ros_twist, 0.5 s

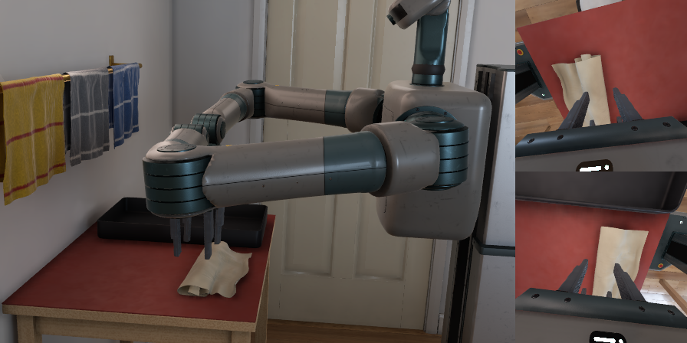R 530 -63 68, 1 16 -99, -100 3 0, 62. L 532 28 68, 0 -15 -99, 100 -3 0, 58. Base. Camera 272 1220 539, 10 -97 -23, -99 -11 3

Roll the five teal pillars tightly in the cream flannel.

right_twist: {linear: {x: -0.025, y: -0.016, z: -0.036}, angular: {x: 0.14, y: 0.00, z: 0.02}}
right_gripper: {position: 0.078}
left_twist: {linear: {x: -0.026, y: -0.042, z: -0.029}, angular: {x: -0.14, y: 0.01, z: 0.01}}
left_gripper: {position: 0.081}
cmd_vel: {linear: {x: 0.000, y: 0.000}, angular: {z: 0.000}}
